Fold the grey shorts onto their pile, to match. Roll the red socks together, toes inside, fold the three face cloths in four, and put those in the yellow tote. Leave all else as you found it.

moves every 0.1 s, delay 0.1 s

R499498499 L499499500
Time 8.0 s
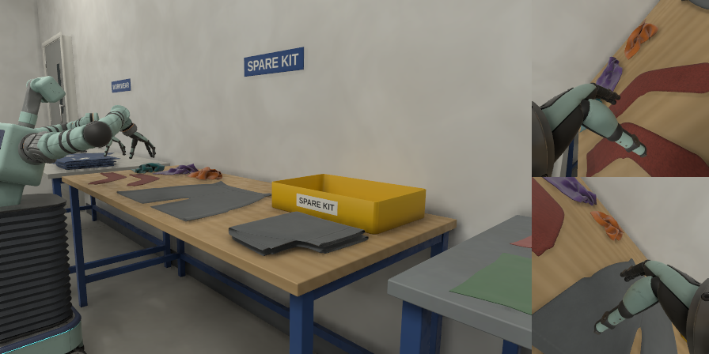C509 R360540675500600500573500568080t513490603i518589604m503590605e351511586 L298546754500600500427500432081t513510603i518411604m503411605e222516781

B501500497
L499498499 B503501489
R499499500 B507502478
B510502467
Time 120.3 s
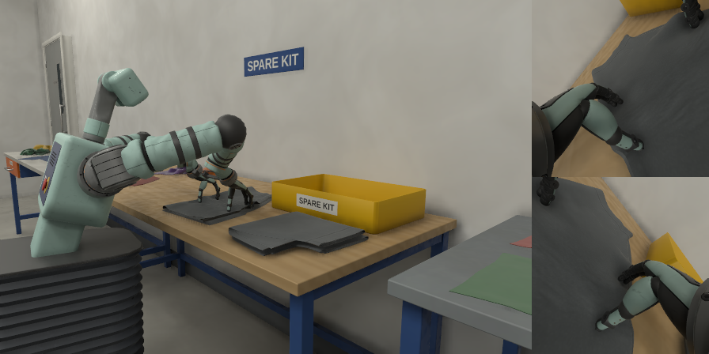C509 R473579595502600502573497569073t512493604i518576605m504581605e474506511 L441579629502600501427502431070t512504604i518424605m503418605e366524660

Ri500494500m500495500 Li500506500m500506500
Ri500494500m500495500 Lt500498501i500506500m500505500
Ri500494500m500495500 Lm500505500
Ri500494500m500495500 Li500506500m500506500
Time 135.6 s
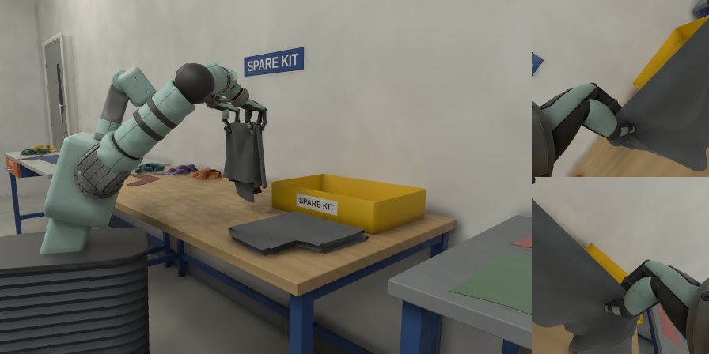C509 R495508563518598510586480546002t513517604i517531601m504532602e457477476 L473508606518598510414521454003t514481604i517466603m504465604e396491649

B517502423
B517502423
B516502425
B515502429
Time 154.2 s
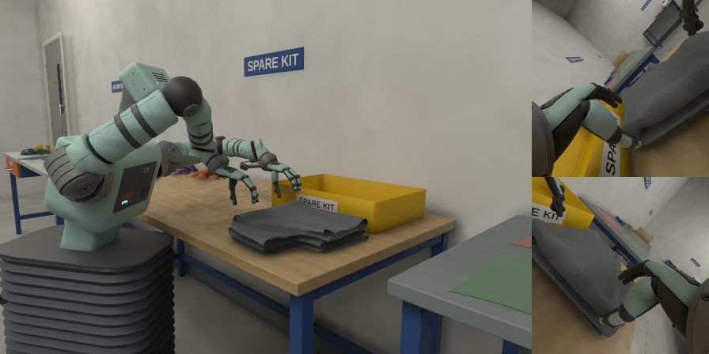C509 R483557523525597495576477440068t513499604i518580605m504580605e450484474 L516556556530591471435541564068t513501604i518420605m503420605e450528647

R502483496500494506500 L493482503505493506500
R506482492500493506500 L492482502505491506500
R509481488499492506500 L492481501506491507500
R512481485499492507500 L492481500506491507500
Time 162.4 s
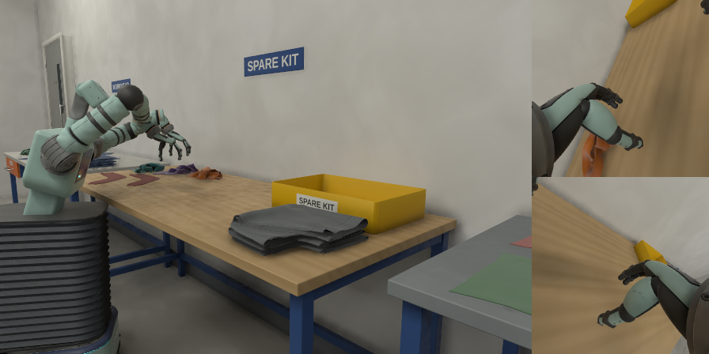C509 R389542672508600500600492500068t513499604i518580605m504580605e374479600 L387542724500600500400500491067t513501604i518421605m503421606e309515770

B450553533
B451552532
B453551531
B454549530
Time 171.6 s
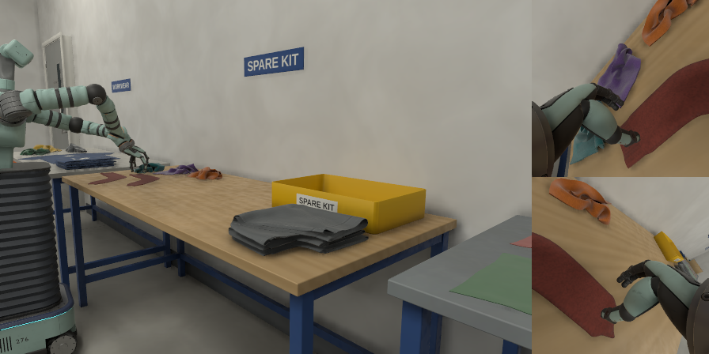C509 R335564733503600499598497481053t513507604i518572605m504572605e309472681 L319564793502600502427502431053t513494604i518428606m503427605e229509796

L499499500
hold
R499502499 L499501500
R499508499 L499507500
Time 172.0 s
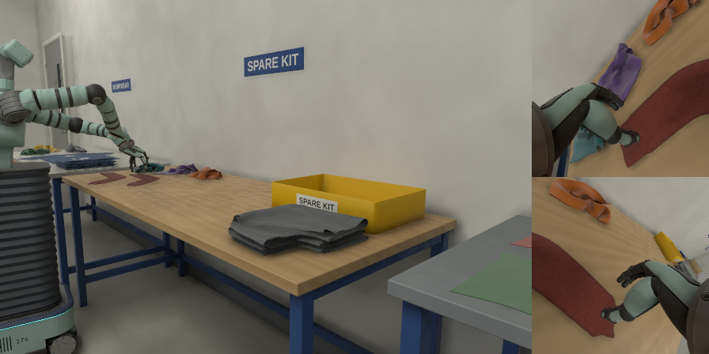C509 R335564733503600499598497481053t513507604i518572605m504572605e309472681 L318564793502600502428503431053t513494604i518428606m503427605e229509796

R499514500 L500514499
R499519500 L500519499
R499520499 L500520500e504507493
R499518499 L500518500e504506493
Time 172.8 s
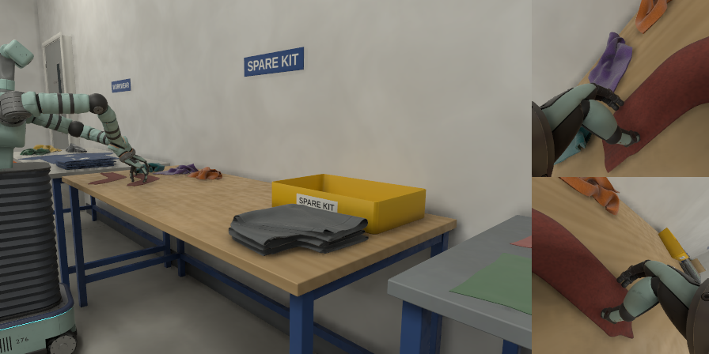C509 R335578733502600499598497481053t513507604i518572605m504572605e309483684 L319578794502600502428503431053t513494604i518428606m503427605e230514792

R499503499 L499503500
R499502500 L499503500
Rt500499501
hold
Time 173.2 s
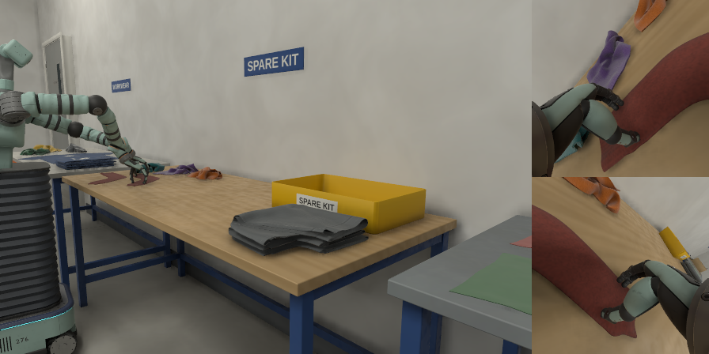C509 R335579733503600500598497481052t513507604i518572605m504572605e308484684 L319579794502600502428502431053t513494604i518428606m503427605e230515791

hold
Rt500498500
R499503499
Lt500500501
Li500499500m501501501
Rt500497500
hold
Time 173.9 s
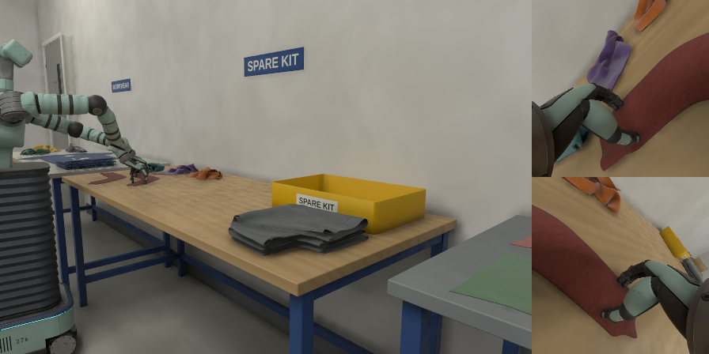C509 R335579733502600500598498481052t513507604i518572605m504572605e309484684 L319579794502600501428502431054t513494605i518428606m504428605e230515791

hold
Lt500494500i500504500m500502500
Rt500497500 Lt501488499i500509500m500505499
Lt501482498i500512499m500506499
Lt501485498i500508499m500506499
Rt500496500 Lt501490499i500505499m500506500
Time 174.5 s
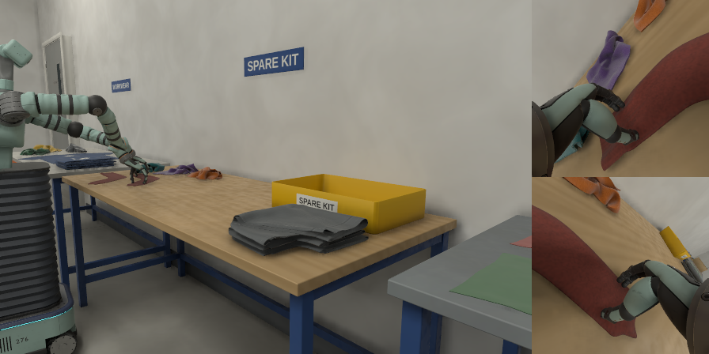C509 R335579733502600500598498481052t513507604i518572605m504572605e309484684 L319579793502600501428502431042t512488604i518435605m504432605e230515791

Lt500496500m500505500
L499502500t500500501
Lm500503500
Rm499501500
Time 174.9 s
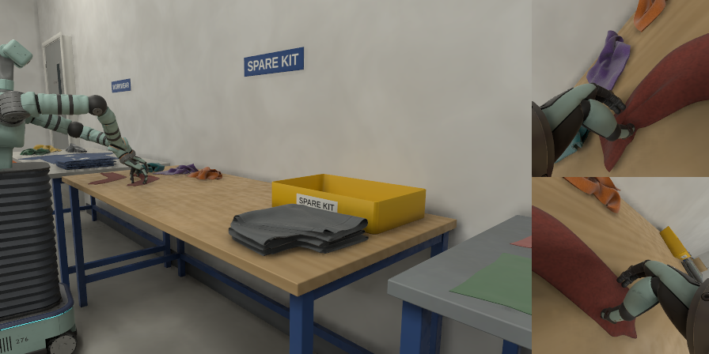C509 R335579733502600500598498481053t513507604i518572605m504572605e309484684 L319579794502600502428502431029t513480604i518440604m504438605e230515791

Lt500501500
hold
Lt500502501i500500501
Lt500502501
Rt500500501i500498500m500498500 Lt500501500i500501500
Rt500504500i500495500m500495500 Lt500495499i500505499m500503500
Lt501490498i500508498m500505499
Ri500495500m500495500 Lt501486497i500509498m500506499
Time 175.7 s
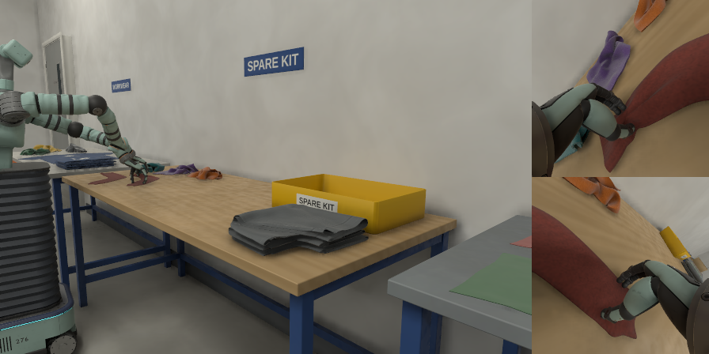C509 R335579733502600500598498481051t513507605i518570605m503571605e309484684 L319579794502600502428502431026t513480604i518441605m504440605e230515791

Rt500504500i500495500m500495500 Lt501488497i500508498m500505499
Rt500505500i500495500m500495500 Lt501492498m500504500
Ri500495500m500495500 Lt500495499i500504499m500503500
Ri500495500m500495500 Li500504499m500503500
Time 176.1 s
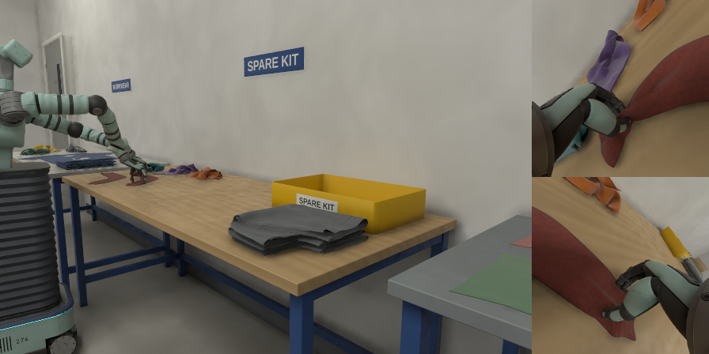C509 R335579733502600500598498481044t512508604i518564606m503565605e309484684 L319579794502600502428503431007t514468601i518449603m504447603e230515791

Rt501505500i500494500m500495500 Lt500495499i500505499m500503500
Rt501506500i500494500m500495500
Ri500494500m500495500 Lt500494498i499506499m500503500
Rt500506500i500494500m500495500 Lt500493498m500503500
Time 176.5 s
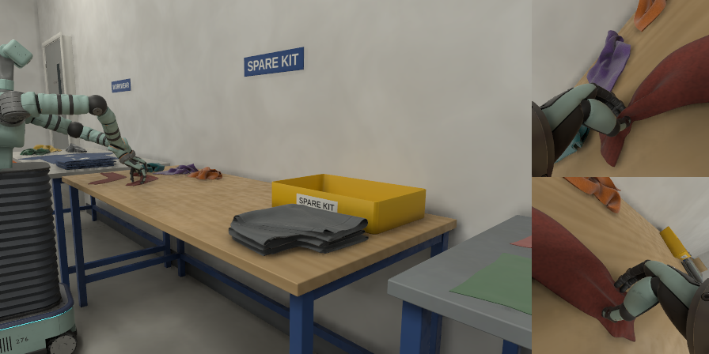C509 R335579733502600500598498481037t512509604i518558606m503559605e309484684 L319579794502600502428503431005t514467602i518450603m504449603e230515791

Rt500506500i500494500m500495500
Rt500506500i500494500m500495500 Li500507499m500503500
Rt500506500i500493500m500495500 Lt500492497i500507498m500504499
Rt501507500i500493499m500495500
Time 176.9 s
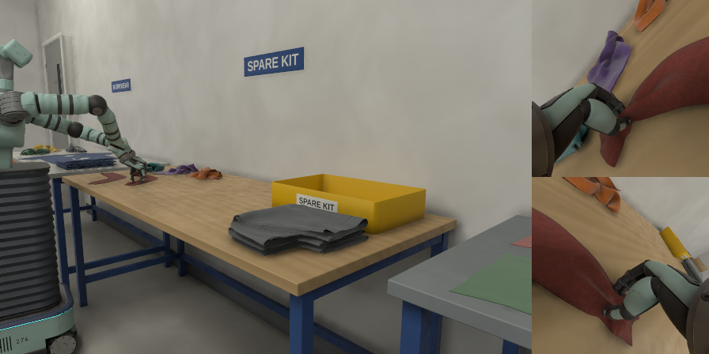C509 R335579733502600500598498481028t512511604i518552606m503553605e308484684 L319579794502600502428503431004t514467602i517451604m504450604e230515791

Rt501507500i500493499m500495500 Lt501491497i500508497m500504499
Rt501507500i500493499m500495500
Rt501508500m500495500
Rt500508500i500495499m500495500 Lt500490497
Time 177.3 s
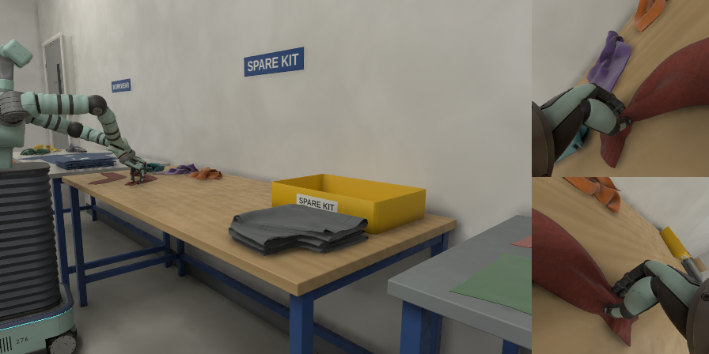C509 R335579733502600500598498481018t512515605i518544605m503547605e308484684 L319579794502600502428503431004t514467602i518451604m504451604e230515791

Rt500509500i500496499m500495500
Rt500503500m500495500
Rt501507499i500499500m500499499 Lm500504499
Rt501515497i499495498m501497498
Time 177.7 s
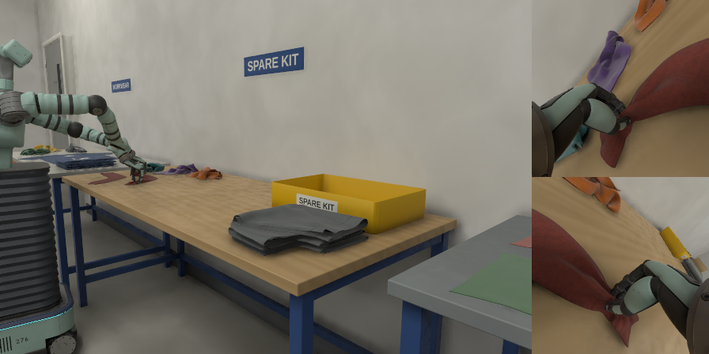C509 R334579733502600500598498481009t512519605i518539605m503541606e308484684 L319579794502600502428503431003t514467603i518451604m504451604e230515791

Rt502521495i498491496m501495497
Rt502520495i498491496 Lt500490496i499509497
hold
Ri500491496m500494498
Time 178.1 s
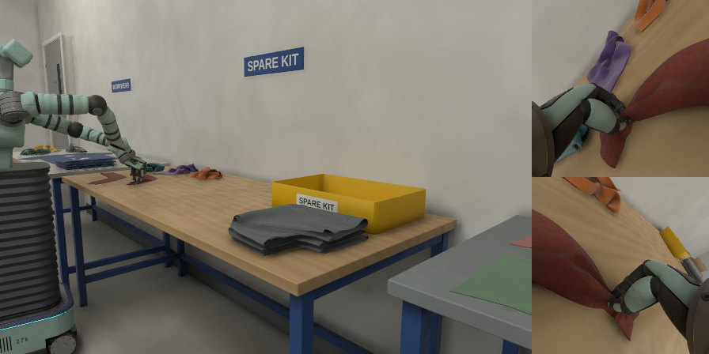C509 R335579733502600500598498481002t512524604i516538604m504540605e308484684 L319579794502600502428503431003t514467603i518451604m504452604e230515791

Rt502519494m500493497
R500502499
Rt502520494i499490495
hold
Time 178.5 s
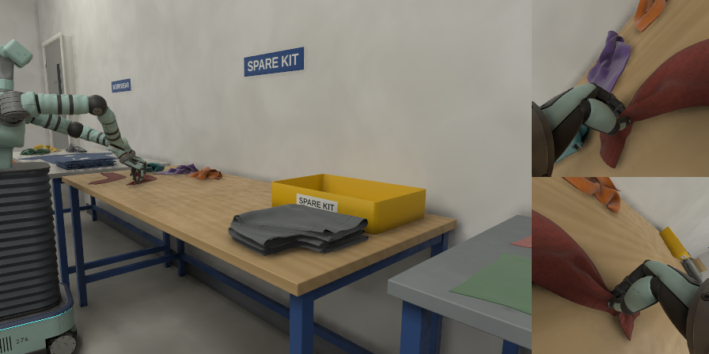C509 R335579733502600500598498481002t512524605i516538604m503539605e308484684 L319579794502600502428503431003t514467603i517451604m504452604e230515791

hold
hold
L499501499
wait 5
R500501499
hold
Rm501493497
hold
hold
hold
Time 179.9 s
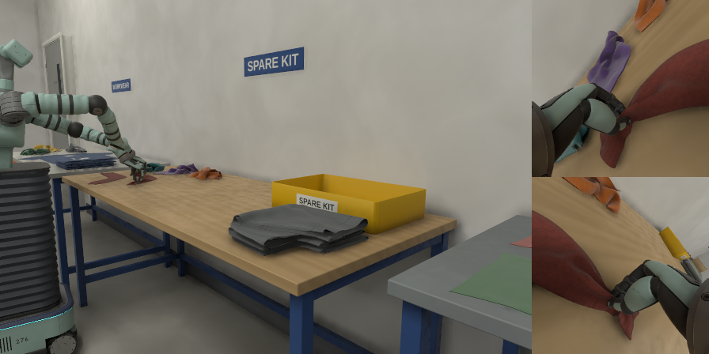C509 R335579733502600500598498481002t512524605i517538604m505539606e308484684 L319579794502600502428503431003t514467603i517451604m504452604e230515791

hold
R499498499 L499497500
R499494499 L499493500
R499489500 L499488500
R499484499 L498484499m500504498
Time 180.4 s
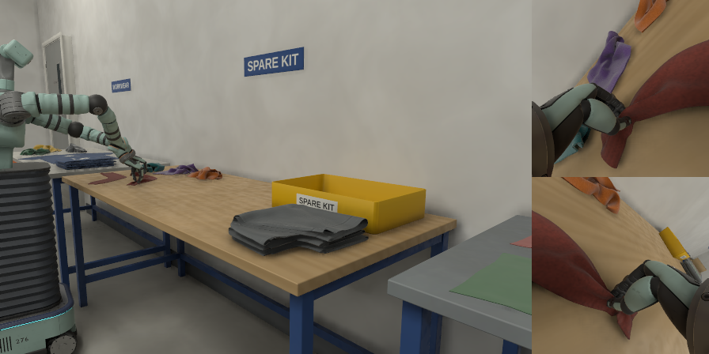C509 R335578733502600500598498481002t512524605i517538604m506539606e309483684 L319578794502600502428503431003t514467603i517451604m504452604e230515792

R499482499 L498482498
R499483499 L499483499
R499486499 L499486500
R499490499 L499490499
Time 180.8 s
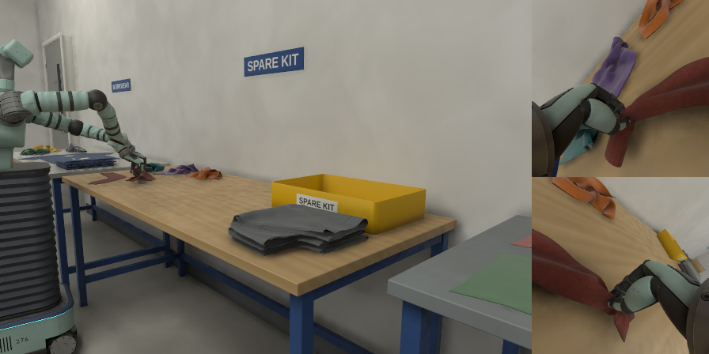C509 R335572733503600500598497481002t512524605i517538604m506539606e309478682 L319572794502600502428503431003t514467603i517451604m504452604e229512794

L499494499
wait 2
Lt501489496
hold
L499499500
